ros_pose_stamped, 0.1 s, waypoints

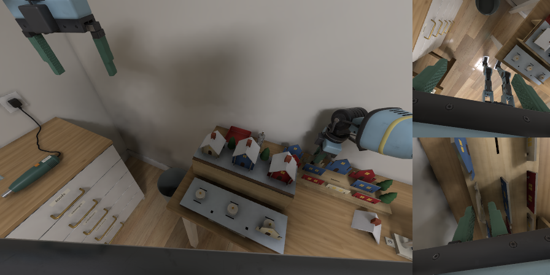R 561 -434 867, 1 1 -100, -92 38 0, 24. L 471 287 1260, 0 0 -100, 0 -100 0, 110. Base. Camera 130 4 1414, 69 3 -72, 5 -100 0
right_pose: {position: {x: 0.5612, y: -0.4340, z: 0.8669}, orientation: {x: -0.555, y: 0.832, z: 0.001, w: 0.004}}
right_gripper: {position: 0.0242}
left_pose: {position: {x: 0.4714, y: 0.2866, z: 1.2604}, orientation: {x: 1.000, y: 0.000, z: 0.002, w: 0.000}}
left_gripper: {position: 0.1100}
base: {forward: 0.0000, left: 0.0000, turn_left: 0.000}

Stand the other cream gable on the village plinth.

right_pose: {position: {x: 0.5610, y: -0.4349, z: 0.8693}, orientation: {x: -0.550, y: 0.835, z: -0.003, w: 0.003}}
left_pose: {position: {x: 0.4712, y: 0.2874, z: 1.2613}, orientation: {x: 1.000, y: 0.000, z: 0.000, w: 0.000}}
base: {forward: 0.0005, left: 0.0000, turn_left: 0.000}
